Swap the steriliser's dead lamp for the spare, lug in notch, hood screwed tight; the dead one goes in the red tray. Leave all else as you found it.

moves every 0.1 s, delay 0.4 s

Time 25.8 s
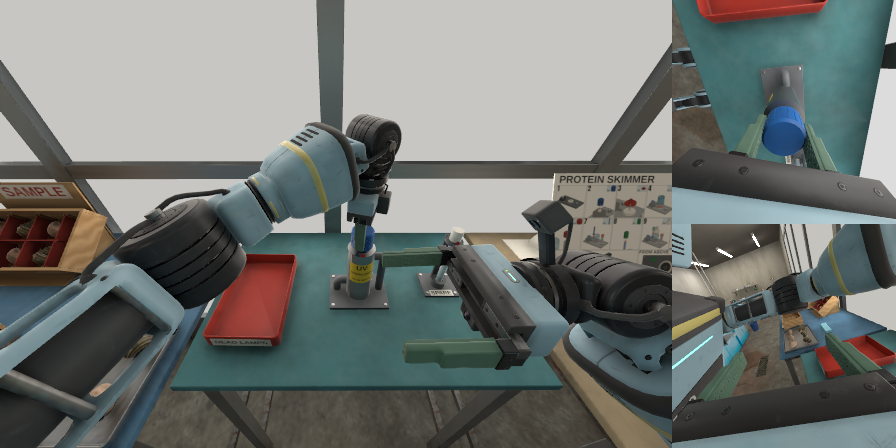C536 R517552288400508501502509600110e617598251 L518580343499600498504502600049e460544297 E502536

hold
L500500501501500500500
hold
hold
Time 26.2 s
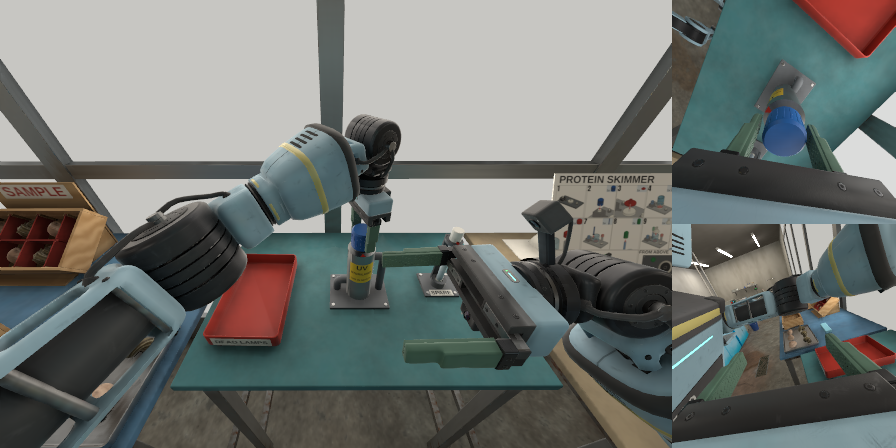C536 R517552288400508501502508600110e618599251 L519580343500600499466501594060e460545297 E502536

L500500500500522500500
L500500500500544501500
L500500500500551501500
L500500500500552501500
L500500500500551501500
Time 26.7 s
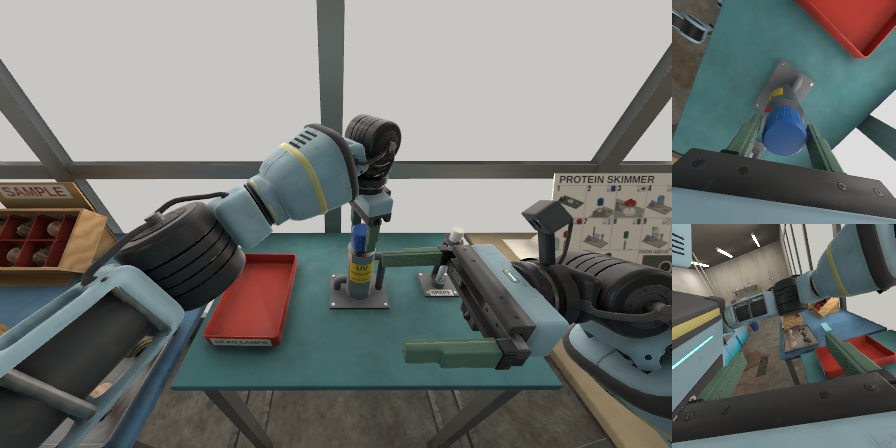C536 R517552288400508501502509600110e618598251 L519580344500600500469500595060e459545297 E502536

L500500500500551501500
L500500500500552500500
L500500500499552500500
L500500500500551501500
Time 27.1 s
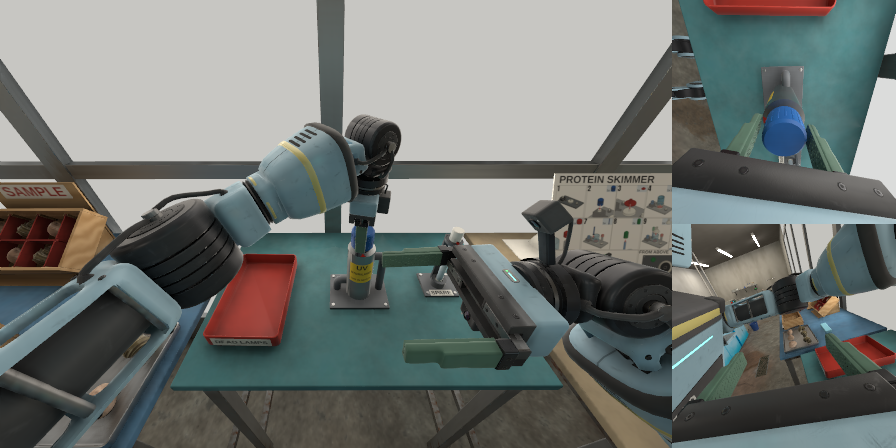C536 R517552288400508501502509600110e618598251 L519581344500600500544500590060e459544297 E502536

L501499500500552501500
L500499500500552501500
L500500500500552501500
L500500501500551501500
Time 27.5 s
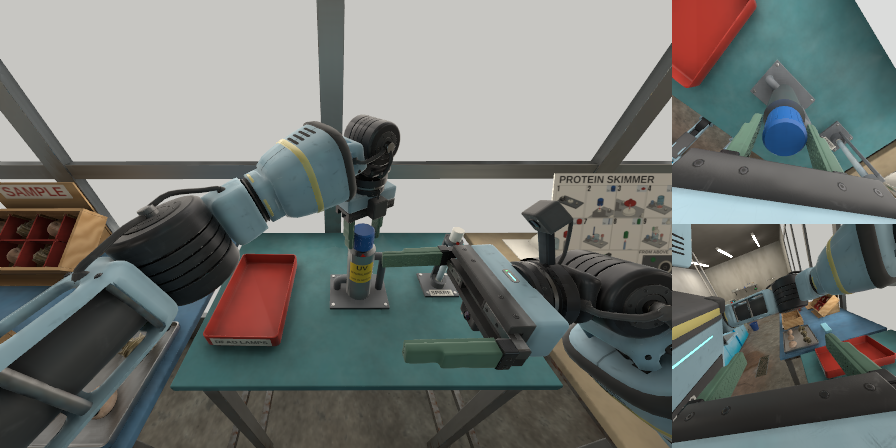C536 R517552288400508501502509600110e618598251 L518581344500600500595500533060e458543298 E502536

L500500500500552500500
L500500500500552500500
L500501500500552501500
L500500500500552501500
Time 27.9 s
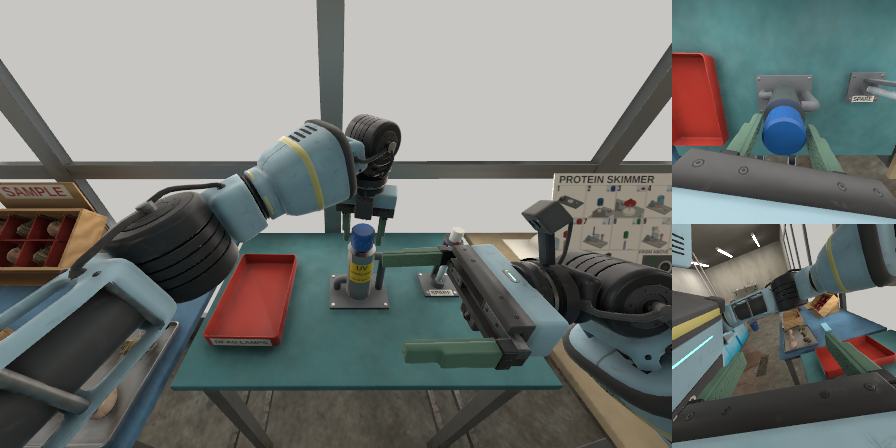C536 R517552288400508501502509600110e618598251 L519581344500600500590500457060e459541297 E502536

L500500500500552501500
L500500500500551501500
L500500500500552501500
L500499500500552501500
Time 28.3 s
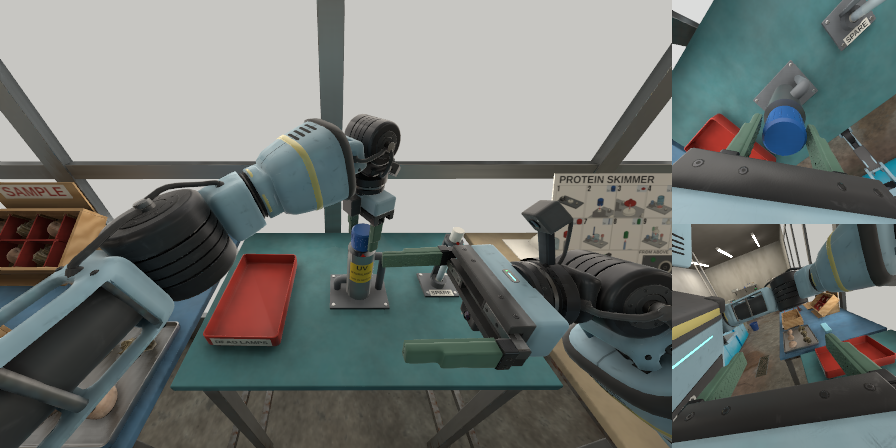C536 R517552288400508501502509600110e618598251 L519581344500600500533500406060e458541297 E502536

L500499500500552500500
L500500500500552500500
L500500500500548501500
L500500500500530501500
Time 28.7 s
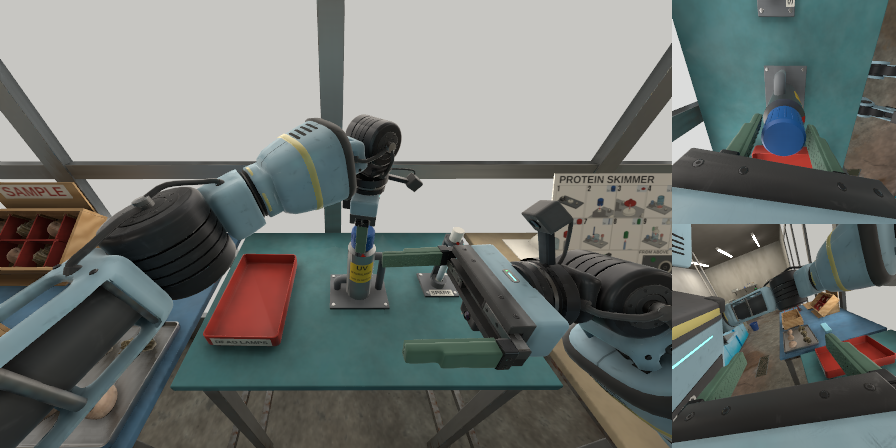C536 R517552288400508501502509600110e618598251 L519581344500600500457500410060e458540297 E502536

hold
L500501501500502500500
L500500501500500500460
L500500500500500500460
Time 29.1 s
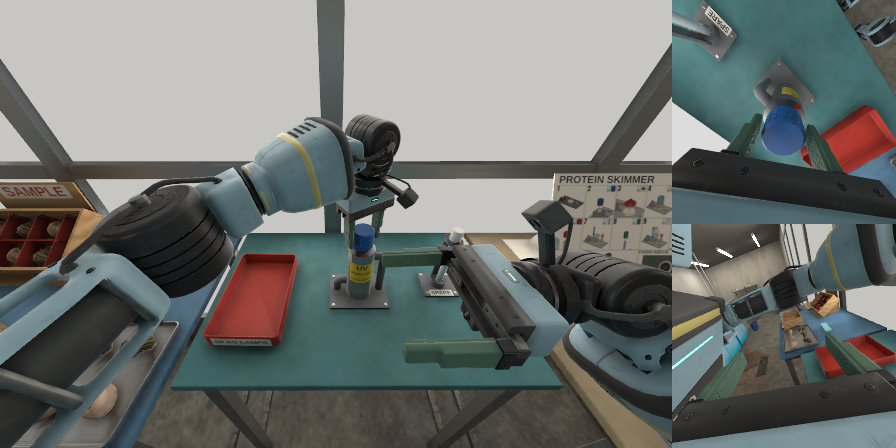C536 R517552288400508501502509600110e618598251 L519580343500600500408500460060e458540297 E502536

L500500499500500500460
L500500500500500500490
L500500500500496500490
L500500500500478500490
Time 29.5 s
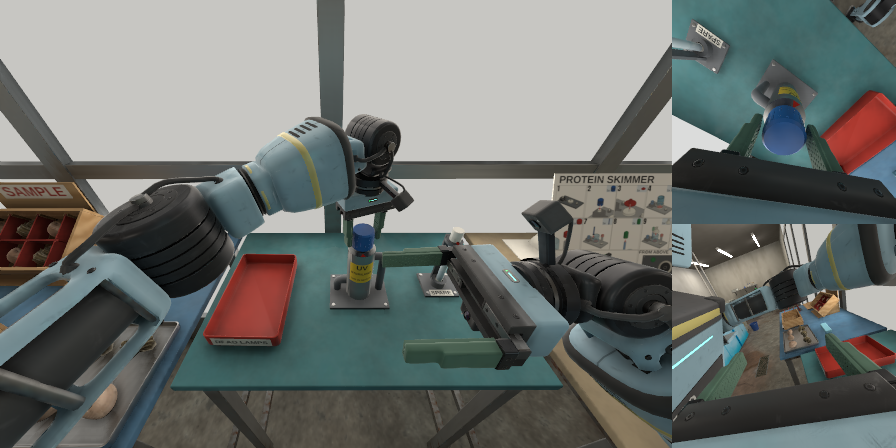C536 R517552288400508501502509600110e618598251 L519581344500600500407500464050e458540297 E502536

L500500500500459499500e502504501
L500500500500450499500
L500500500500449499500
L500500500500448498500
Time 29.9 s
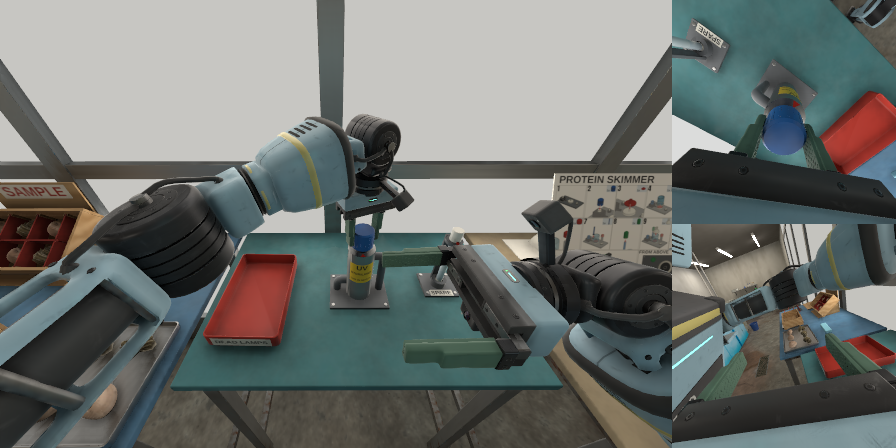C536 R517552288400508501502509600110e618599251 L519581344500600500413500451049e458540297 E502536

L500500500500448498500
L501500500501448498500
L501500500501448499500
L501500500501448499500
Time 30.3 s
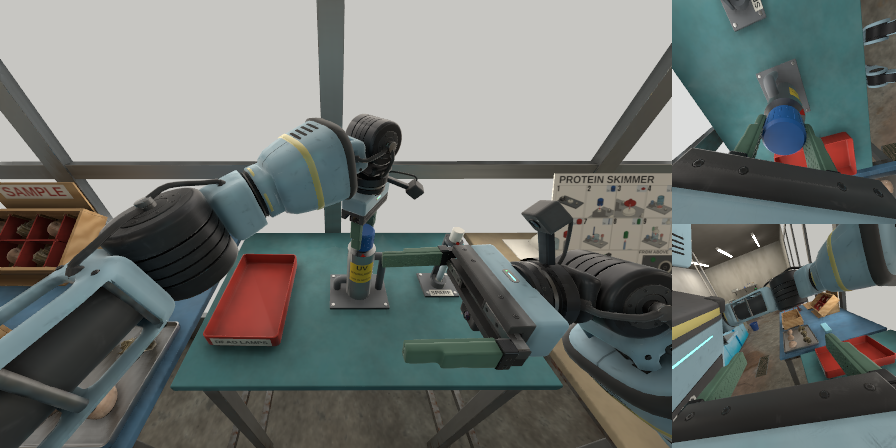C536 R517552288400508501502508600110e617599251 L518580344499600500470499404049e459541297 E502536

L500500501501449499500
L500500501501448499500
L500500501502448499500
L500500501502448499500
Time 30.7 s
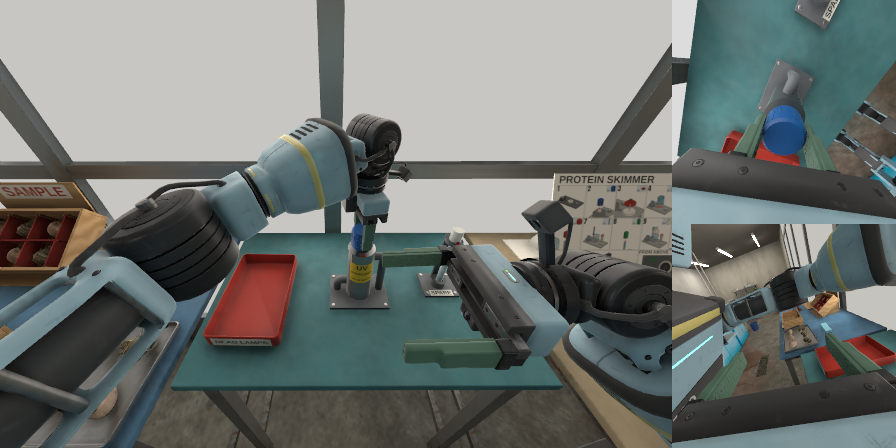C536 R517552288400508501502509600110e618598251 L519580343499600499538499408049e459541297 E502536

L500500501501448499500
L500500501501448499500
L500500501501448499500
L500500501501448499500
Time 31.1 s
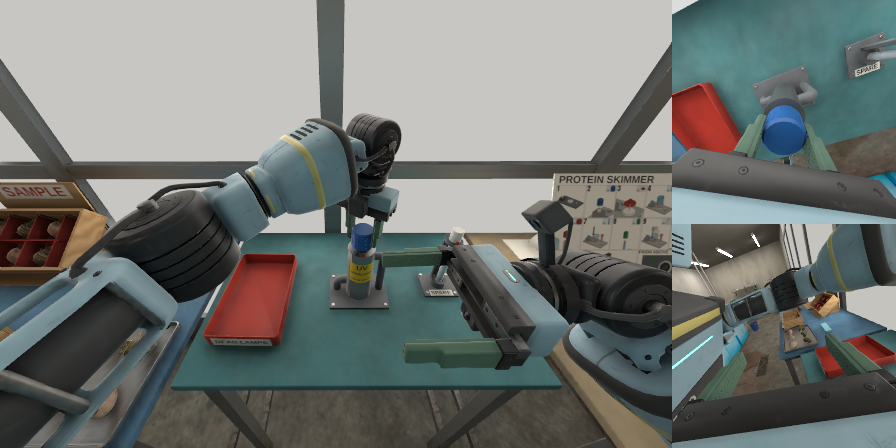C536 R517552288400508501502509600110e618599251 L519580343500600499592500461049e459541297 E502536

L500499501501448499500e500506500
L500499501501448498500
L500499501502448498500
L500498501502448499500
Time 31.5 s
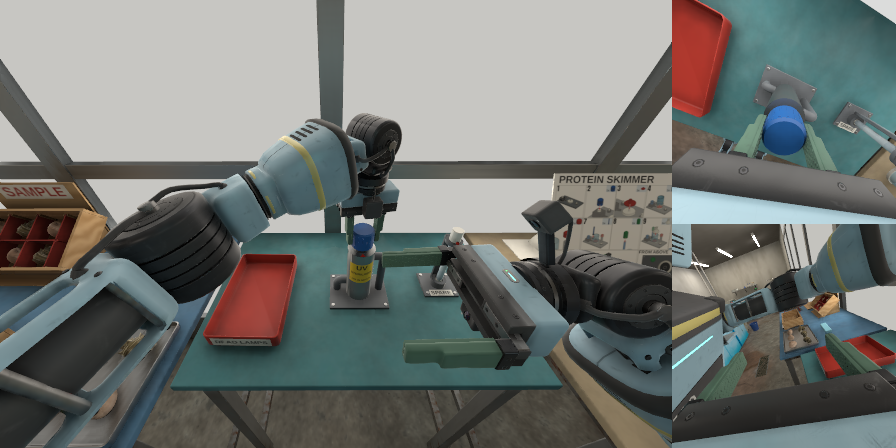C536 R517552288400508501502509600110e617599251 L519580343499600499593501537049e459542297 E502536

L500498501502448499500
L499498500502448499500
L499497500502451499500
L500499500501470499500
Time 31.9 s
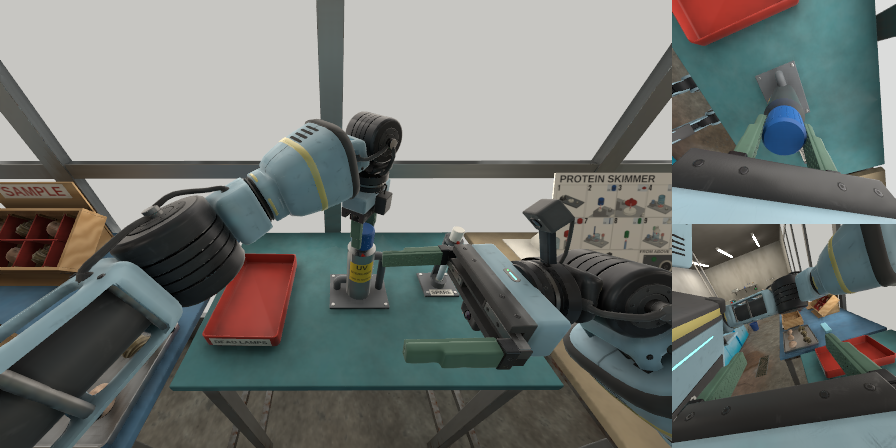C536 R517552287400508501502509600110e617598251 L519580343499600499540502592049e460543297 E502536

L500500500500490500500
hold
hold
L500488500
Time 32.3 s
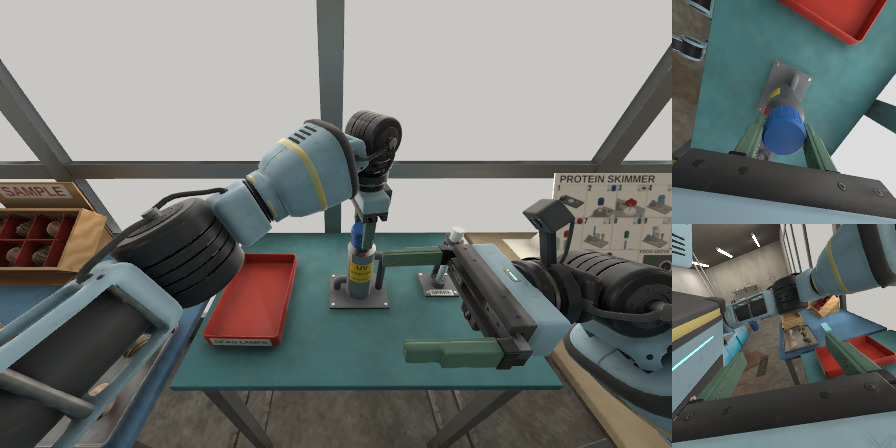C536 R517552287400508501502508600110e618598251 L518579344500600500469500595049e459544297 E502536

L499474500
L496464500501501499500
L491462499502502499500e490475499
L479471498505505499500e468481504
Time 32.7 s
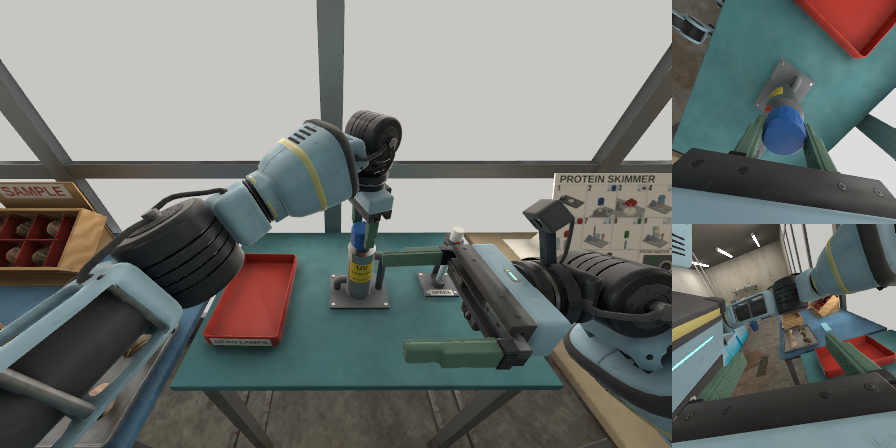C536 R517552287400508501502509600110e618598251 L518578343500600500466500594049e460543297 E502536

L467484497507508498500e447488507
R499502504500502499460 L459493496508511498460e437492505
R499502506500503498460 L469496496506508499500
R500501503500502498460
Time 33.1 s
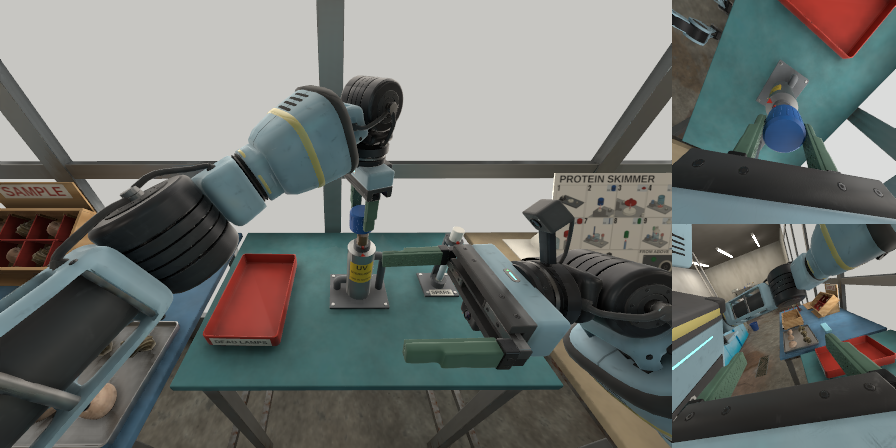C536 R517552288400508501502508600110e617599251 L514563343501600505470496595040e454534298 E502536

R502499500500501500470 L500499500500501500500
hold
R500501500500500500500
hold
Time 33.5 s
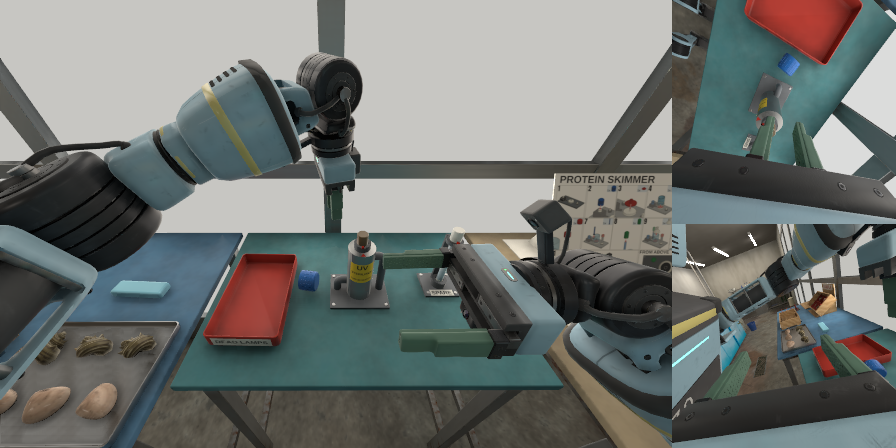C536 R517552289401510504505508600083e619597251 L502560342504599513479488597013e436532299 E502536

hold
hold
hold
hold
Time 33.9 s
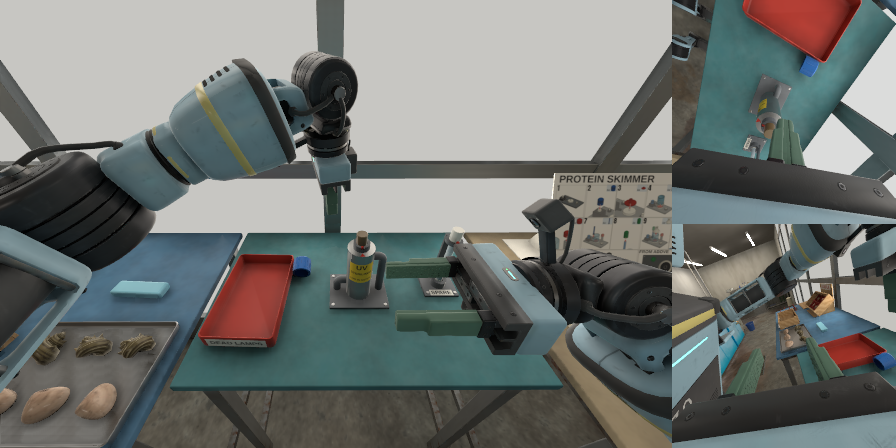C536 R517553289401509505505508600061e618598251 L502560342504599513480488597000e436532299 E502536

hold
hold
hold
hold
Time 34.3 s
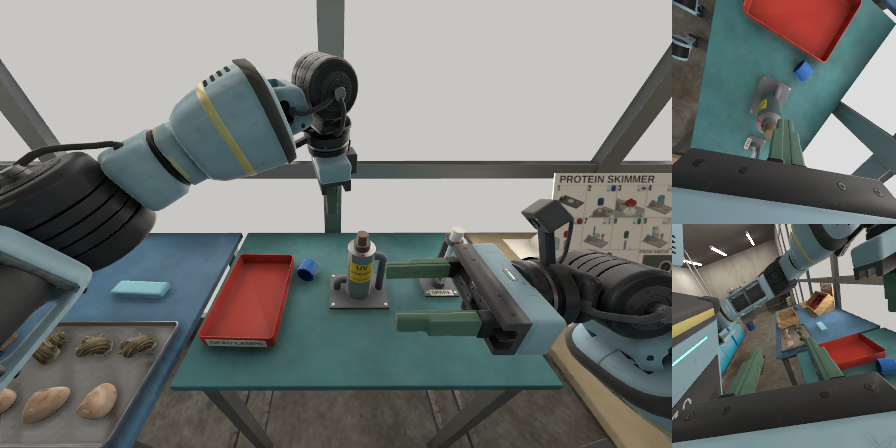C536 R517553289401509504505508600061e618598251 L502560342504599513480488597000e436532299 E502536

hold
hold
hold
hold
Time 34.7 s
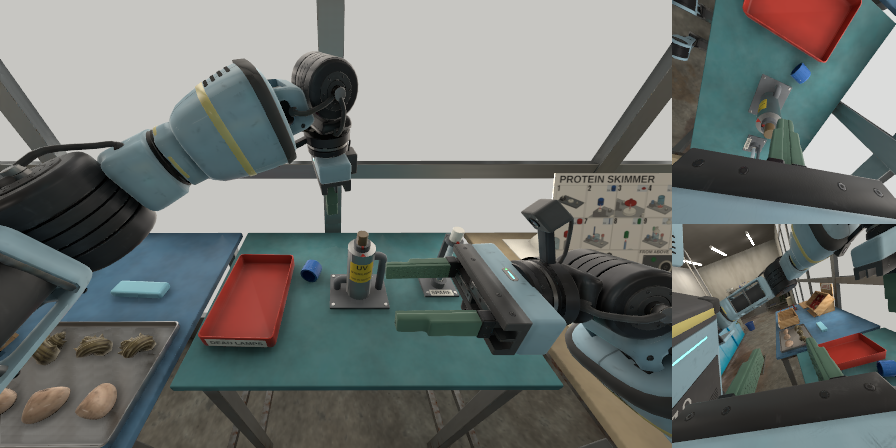C536 R517553289401509504505508600061e618598251 L502560342504599513480488597000e436532299 E502536

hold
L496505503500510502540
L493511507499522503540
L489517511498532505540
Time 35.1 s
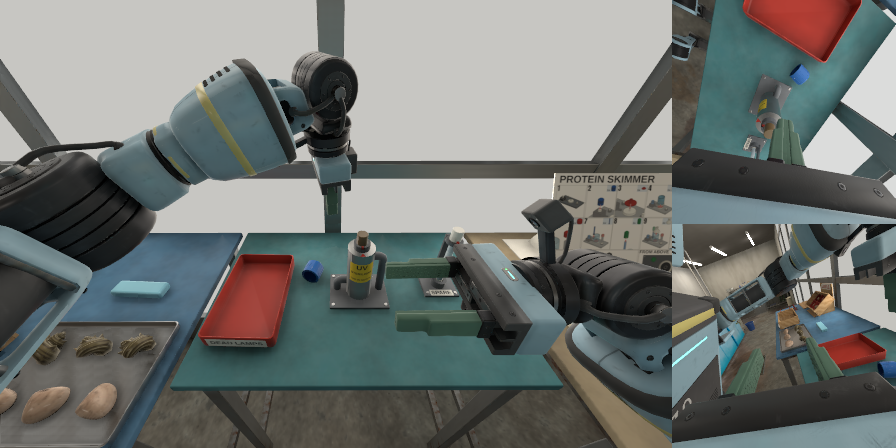C536 R517553289401509504505508600061e618598251 L502560342504599513480488597000e436532299 E502536

L487520513498539506540
L487522514498542505539
L487522514498544505500
L486523513498544505500
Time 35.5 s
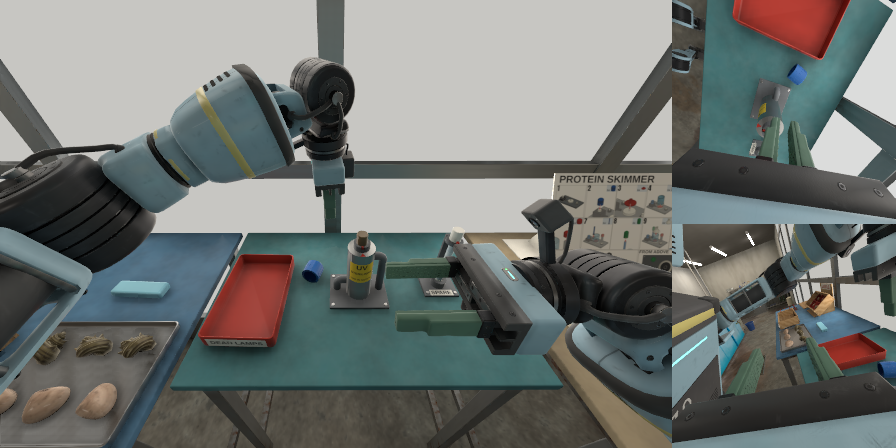C536 R517553289401509504505508600061e618598251 L500563344504599511502489599028e435534299 E502536

L487525513497544504500
L488527512497544503500
L489532511498545503500
L491538509499543502500
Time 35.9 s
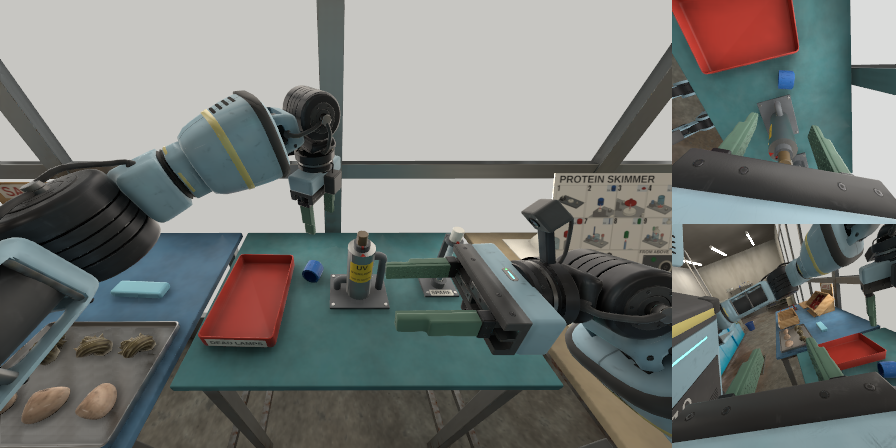C536 R517553289401509504505508600061e618598251 L494573350502600506562494578074e435538299 E502536

L493543507499541502500
L496543503499534501500
L499539501500527500500
L500530500500519500500
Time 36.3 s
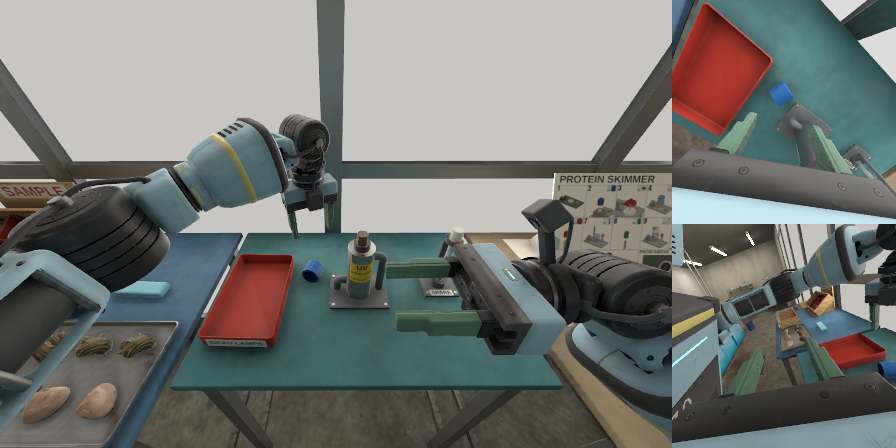C536 R517553289401509505505508600061e618598251 L489586356500600501597499524074e435544300 E502536

L500521500500513501500
L500510500500507500500
L500504500
L500500500
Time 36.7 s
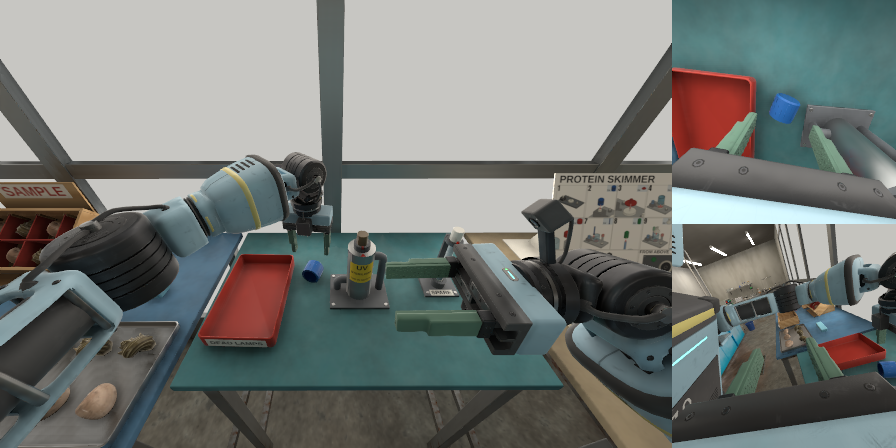C536 R517553289401509505505508600061e618598251 L488604357500600500597500477074e435552300 E502536

hold
hold
hold
L501512500500501500492
